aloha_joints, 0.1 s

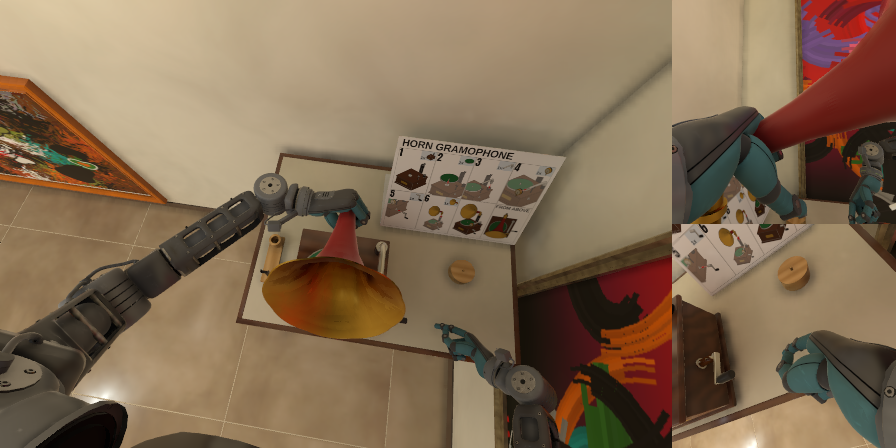R joints -18 26 -6 90 63 -60 28, 317 -210 78, -34 80 -50, 74 -10 -66, 0, tips 32 78 94, 29 110 122, 5 40 64, -10 38 58. L joints 9 31 -29 88 124 -54 -64, 451 56 296, -16 -83 -54, -56 52 -64, 23, tips 14 2 124, 19 -35 72, 6 -36 69, -9 -35 63. Torso joints 721. Base. Head 24 69. Camera 211 23 939, 33 15 -93, 41 -91 0
[0.163, 0.534, -0.505, 1.542, 2.161, -0.941, -1.117, 0.24, 0.014, 0.002, 0.124, 0.019, -0.035, 0.072, 0.006, -0.036, 0.069, -0.009, -0.035, 0.063, -0.317, 0.450, -0.111, 1.579, 1.107, -1.044, 0.493, 0.00, 0.032, 0.078, 0.094, 0.029, 0.110, 0.122, 0.005, 0.040, 0.064, -0.010, 0.038, 0.058, 0.721, 0.000, 0.000, 0.000, 0.421, 1.198]

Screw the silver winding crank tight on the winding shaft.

[0.163, 0.532, -0.507, 1.534, 2.157, -0.944, -1.119, 0.26, 0.014, 0.002, 0.124, 0.020, -0.037, 0.068, 0.006, -0.039, 0.063, -0.010, -0.038, 0.060, -0.317, 0.450, -0.111, 1.579, 1.107, -1.044, 0.493, 0.00, 0.033, 0.078, 0.094, 0.029, 0.110, 0.122, 0.005, 0.040, 0.064, -0.010, 0.038, 0.058, 0.721, 0.000, 0.000, 0.000, 0.420, 1.198]
